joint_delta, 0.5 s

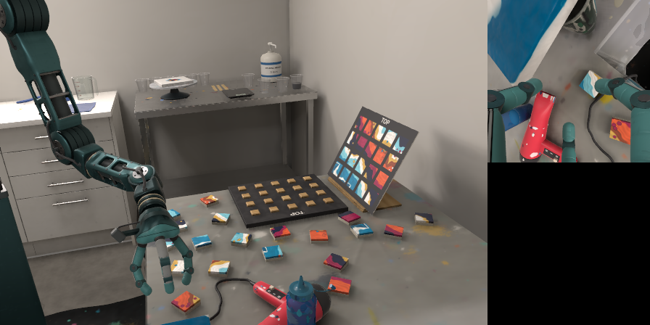R joints 71 11 75 -66 -39 -106, 137 -509 164, -17 -50 -85, 27 81 -53, 77, tips 0 -47 153, 40 23 152, -40 23 152. Torso joints 814. Base. Camera -136 -1174 705, 55 75 -37, 79 -61 -6

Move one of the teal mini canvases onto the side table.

R500501493494502508501t500499500i500500500m500500500 T447
